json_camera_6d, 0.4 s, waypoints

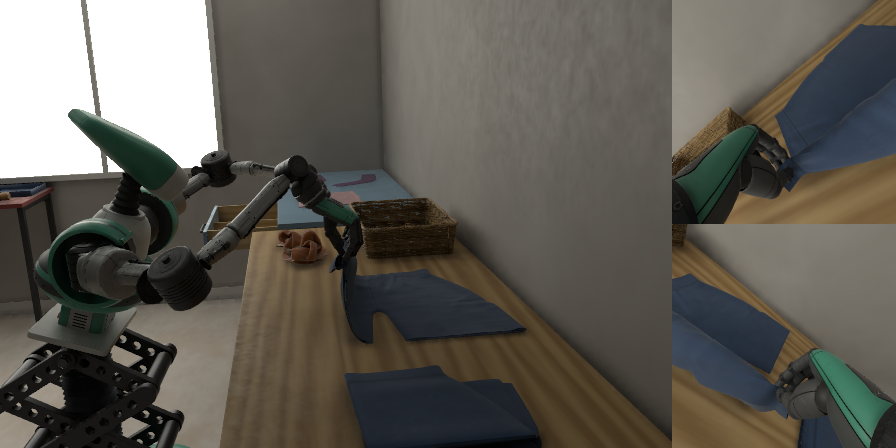R 15 65 1412, 4 97 24, 99 -6 8, 0, tips 15 47 121, 22 59 126, 3 56 125, -12 51 121, -28 53 109. L 21 53 1837, 3 97 24, -100 5 -8, 2, tips 16 -42 122, 19 -60 126, 4 -58 125, -12 -53 122, -27 -55 109. Base. Camera 1393, -4 -97 -24
{"right": {"position": [0.015, 0.065, 1.412], "rotation": [-0.094, -0.234, 0.968, 0.995, -0.059, 0.082], "gripper": 0.000, "thumb": [0.015, 0.047, 0.121], "index": [0.022, 0.059, 0.126], "middle": [0.003, 0.056, 0.125], "ring": [-0.012, 0.051, 0.121], "little": [-0.028, 0.053, 0.109]}, "left": {"position": [0.021, 0.053, 1.837], "rotation": [0.094, 0.241, -0.966, -0.995, 0.054, -0.083], "gripper": 0.002, "thumb": [0.016, -0.042, 0.122], "index": [0.019, -0.060, 0.126], "middle": [0.004, -0.058, 0.125], "ring": [-0.012, -0.053, 0.122], "little": [-0.027, -0.055, 0.109]}, "base": [0.000, 0.000, 0.000]}

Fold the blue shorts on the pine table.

{"right": {"position": [0.072, 0.042, 1.412], "rotation": [-0.093, -0.229, 0.969, 0.995, -0.065, 0.080], "gripper": 0.000, "thumb": [0.019, 0.071, 0.108], "index": [0.020, 0.038, 0.117], "middle": [0.004, 0.048, 0.121], "ring": [-0.012, 0.051, 0.121], "little": [-0.027, 0.052, 0.109]}, "left": {"position": [0.052, 0.041, 1.837], "rotation": [0.095, 0.241, -0.966, -0.995, 0.057, -0.084], "gripper": 0.000, "thumb": [0.019, -0.069, 0.109], "index": [0.020, -0.040, 0.118], "middle": [0.004, -0.050, 0.122], "ring": [-0.012, -0.054, 0.122], "little": [-0.027, -0.054, 0.109]}, "base": [0.000, 0.000, 0.000]}
